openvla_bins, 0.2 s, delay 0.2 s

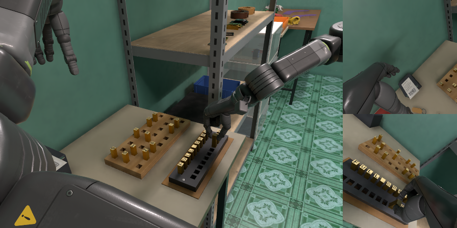R 131 65 739, 1 84 54, -85 -28 45, 2, tips 15 34 124, 16 57 126, 6 45 63, -10 42 56, -22 41 51. L -220 -101 480, 5 86 51, 73 32 -60, 96, tips 15 12 123, 21 -106 124, 4 -106 125, -13 -107 122, -28 -104 102. Base. Camera 1283, -5 -86 -51

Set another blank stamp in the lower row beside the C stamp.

128 128 128 128 128 128 0 128 128 128 128 128 128 128 128 128 128 128 128 128 128 128 128 128 128 128 128 128 255 128 128 128 128 128 128 128 128 128 128 128 128 128 128 128 128 128 128
